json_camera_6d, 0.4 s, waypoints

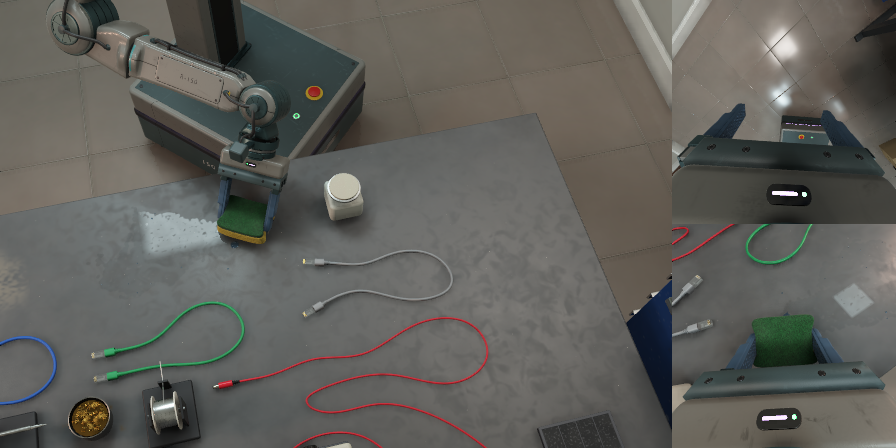R -160 -11 1355, -20 91 37, -96 -26 11, 74. L 510 -527 1521, -2 45 89, -52 76 -39, 110. Camera 1230, 2 -45 -89
{"right": {"position": [-0.160, -0.011, 1.355], "rotation": [-0.197, 0.333, -0.922, -0.959, -0.260, 0.111], "gripper": 0.074}, "left": {"position": [0.510, -0.527, 1.521], "rotation": [0.851, 0.476, -0.221, -0.524, 0.756, -0.392], "gripper": 0.110}}

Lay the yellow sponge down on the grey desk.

{"right": {"position": [-0.160, -0.011, 1.355], "rotation": [-0.197, 0.333, -0.922, -0.959, -0.260, 0.111], "gripper": 0.072}, "left": {"position": [0.510, -0.527, 1.521], "rotation": [0.851, 0.475, -0.221, -0.524, 0.756, -0.393], "gripper": 0.110}}
